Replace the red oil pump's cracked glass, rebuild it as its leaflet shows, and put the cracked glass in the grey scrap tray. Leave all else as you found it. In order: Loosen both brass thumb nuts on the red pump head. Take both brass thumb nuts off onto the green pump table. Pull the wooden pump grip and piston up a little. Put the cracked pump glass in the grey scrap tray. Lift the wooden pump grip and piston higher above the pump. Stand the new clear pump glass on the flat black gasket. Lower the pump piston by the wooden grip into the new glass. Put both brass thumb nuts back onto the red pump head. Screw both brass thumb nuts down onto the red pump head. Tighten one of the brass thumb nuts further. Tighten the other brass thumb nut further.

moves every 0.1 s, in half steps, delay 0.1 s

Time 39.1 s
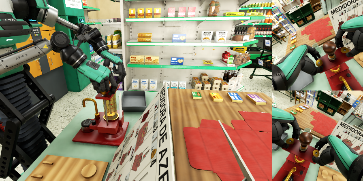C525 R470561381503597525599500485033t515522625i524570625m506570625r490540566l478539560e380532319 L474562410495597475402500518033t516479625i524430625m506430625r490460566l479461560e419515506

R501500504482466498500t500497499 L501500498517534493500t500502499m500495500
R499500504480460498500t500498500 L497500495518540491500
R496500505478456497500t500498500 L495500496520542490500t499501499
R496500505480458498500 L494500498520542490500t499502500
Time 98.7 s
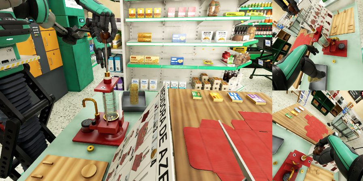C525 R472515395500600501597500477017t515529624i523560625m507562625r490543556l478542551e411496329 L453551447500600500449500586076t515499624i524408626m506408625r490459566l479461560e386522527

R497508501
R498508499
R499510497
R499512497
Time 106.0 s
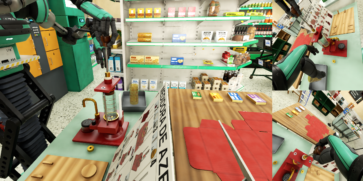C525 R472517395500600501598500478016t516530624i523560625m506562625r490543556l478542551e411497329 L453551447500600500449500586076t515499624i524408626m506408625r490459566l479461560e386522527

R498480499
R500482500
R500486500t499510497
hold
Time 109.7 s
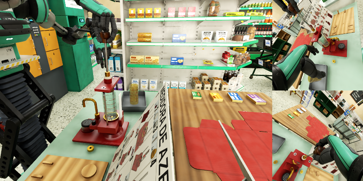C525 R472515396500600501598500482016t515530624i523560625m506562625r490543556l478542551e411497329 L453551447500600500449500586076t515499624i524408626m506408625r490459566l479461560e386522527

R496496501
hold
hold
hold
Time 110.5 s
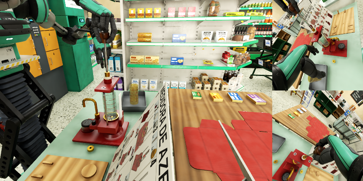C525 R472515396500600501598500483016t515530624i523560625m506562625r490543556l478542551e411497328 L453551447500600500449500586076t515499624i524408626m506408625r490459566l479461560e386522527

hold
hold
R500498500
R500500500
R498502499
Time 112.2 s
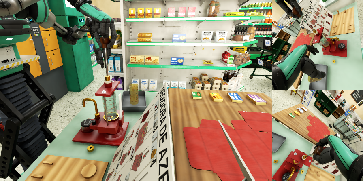C525 R471520396500600500598500483016t515530624i523560625m506562625r490543556l478542551e410499328 L453551447500600500449500586076t515499624i524408626m506408625r490459566l479461560e386522527

hold
R498494499
hold
R498496499
R496504501
R494512500
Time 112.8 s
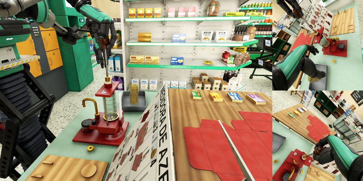C525 R471520396500600501598500483016t515530624i523560625m506562625r490543556l478542551e410500328 L453551447500600500449500586076t515499624i524408626m506408625r490459566l479461560e386522527

R494520500e496504494
R496528501e494510494
R496546501e491518495
R497568501e487528494
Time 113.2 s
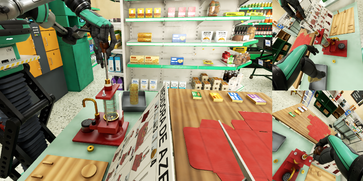C525 R470526396500600500598500483016t515530624i523560625m506562625r490543556l478542551e408502327 L453551447500600500449500586076t515499624i524408626m506408625r490459566l479461560e386522527

R498580499e485532495
R500580500e484532497
R497566501e488526498
R497546501
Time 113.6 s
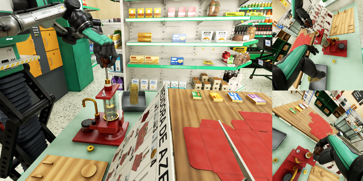C525 R470542396500600500598500483016t515530624i523560625m506562625r490543556l478542551e405508326 L453551447500600500449500586076t515499624i524408626m506408625r490459566l479461560e386522527

R498532499
R500522500t500508497i500497499m500496498
Rt500503500i500499500m500499500
Rt500499500i500501500m500501500
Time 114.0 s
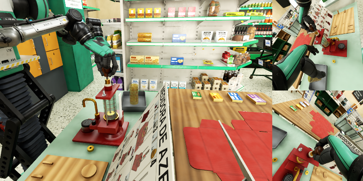C525 R470549396500600500598500483016t515530624i523560625m506562625r490543556l478542551e404511326 L453551447500600500449500586076t515499624i524408626m506408625r490459566l479461560e386522527

Rt500499500i500501500m500501500
Rt500498500i500502500m500502500
Rt500498500i500503500m500502500
Rt500494500i500506500m500506500r500499501l500499501
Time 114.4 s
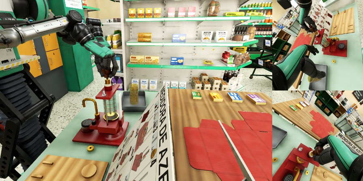C525 R470549396500600500598500483021t515528624i523562625m506564625r490543556l478542551e404511326 L453551447500600500449500586076t515499624i524408626m506408625r490459566l479461560e386522527

Rt500490500i500512501m500511500r500499502
Rt500486500i500516501m500515500r500498506l501498505
Rt500489500i500514500m500512500r500499504l501499504
Rt500493500r500497505l501499506
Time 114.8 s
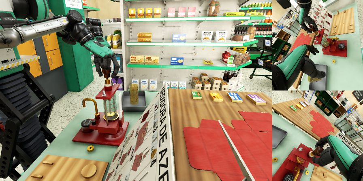C525 R470549396500600500598500483046t515516625i523577626m506578625r490541559l478540554e404511326 L453551447500600500449500586076t515499624i524408626m506408625r490459566l479461560e386522527

Rm500503500r500498503l500499504
Rr500499503l500499504
Rr500500502l500500502
R500498500
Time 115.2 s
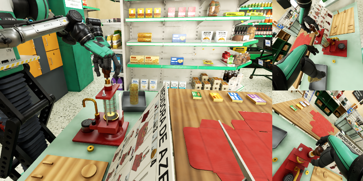C525 R470549396500600500598500483056t515511625i523582625m506582625r490539564l478539559e404511326 L453551447500600500449500586076t515499624i524408626m506408625r490459566l479461560e386522527

R500486500r500501501
R500468500r500501501
R498450499r500501501
R500438500 L501500498501498498500t500497500i500501500m500503500
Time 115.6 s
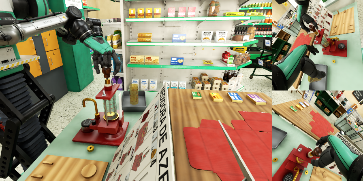C525 R470543396500600501598500483056t515511625i523582625m506582625r490540565l478539560e405509326 L453551447500600500449500586076t515499624i524408626m506408625r490459566l479461560e386522527

R500446500 L506504489501482498500t500492500i500507500m500508500
R499460497t500503500i500497500m500497500 L510510476500464500500t500488500i500510500m500512500
R490482486500498500500t500502500i500499500m500499500e495488484 L513516466500446500500t500488500i500510500m500512500
R478496470500494500500t501507499i500497500m500497499r500500499l501500499 L514520463500436500500t500496500i500509500m500505500
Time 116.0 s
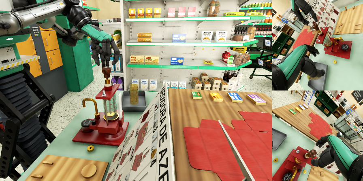C525 R469534395500600500599500483053t515513625i523581625m506581625r490540566l478539560e406505325 L455553443500600500431500572055t515488624i524417626m506419625r490459566l479461560e387527524

R463508446500490500500t500503500i501497500m500497500r500500501l501500500 L512524464498434499500t500497500i500504500m500504500
R448518426500486500500t500504500i500497500r499500500 L511528466498436499500t500501500i500500499m500501500
R438534412500482500500t499500500i500499500r500500501 L511546468501454498500t500494499i499502499m500504499r500500499l500500499
R434554411499478502500t500503500i500499500 L510568470503474499500t500499500i500502500m500501500r500501500
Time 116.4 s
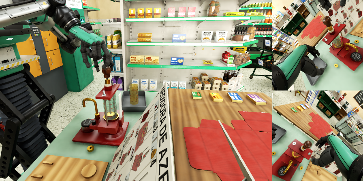C525 R460538382501600500600499493046t515517624i523578625m506578625r490540566l479539559e393506310 L458560436500600499407500537048t515485624i524421625m506423625r490459566l479461560e388537512

R445580425501484503500t500499500 L508602482t500496500i500503500m500502500
R459604445502492501500e418506454 L504626493500496500500t500501500i500501500m500499500r500500501
R478622470e447518481 L502640501m500499500
R489628488 L501642503i500499500
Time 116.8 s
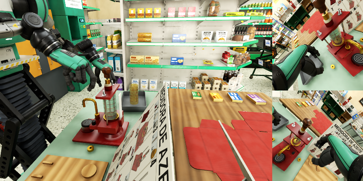C525 R451558369500600501600500500046t515517624i524577625m506578625r490540566l479539560e376508299 L459583433500600500405500533045t515484624i524423625m506423625r490460566l479461559e382542508

R496632499 L499632502
R499634502500500500500 L499616502
R501634503 L500584500
R499630502e501546530 L499556502
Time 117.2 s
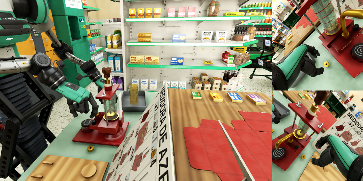C525 R450586369500600501600500501046t515516624i524577625m506578625r490540566l479539560e374518304 L459607433500600500406500533046t515484624i524423625m506423625r490460566l479461559e379545504

R499616502e503540528 L499528502
R501598503e503536528 L499510502
R501572503
R501548503
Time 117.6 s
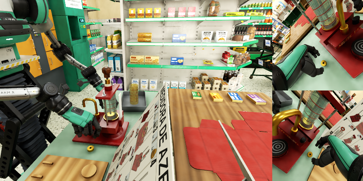C525 R450607369500600501600500501046t515516624i524577625m506578625r490540566l479539560e374525309 L459611434500600500406500533046t515484624i524423625m506423625r490460566l479461559e378546503

R502522501
hold
R501500498
hold
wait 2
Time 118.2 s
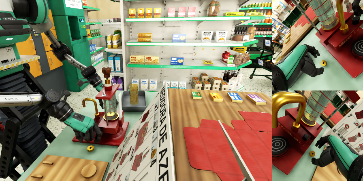C525 R450610369500600501600500500046t515516624i524577625m506578625r490540566l479539560e374527310 L459611434500600500406500533046t515484624i524423625m506423625r490460566l479461559e378546503

L500500500
R502500501 L502500501
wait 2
L500500500
R500498500
R501508498 L501510498
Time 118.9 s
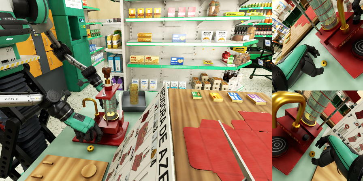C525 R451610369500600501600500500046t515516624i524577625m506578625r490540566l479539560e374527310 L459611434500600500406500533046t515484624i524423625m506423625r490460566l479461559e378546503

R503528497 L503528499
R503542497 L503542499
R503544497500498500500 L503544499
R503538497 L502536501
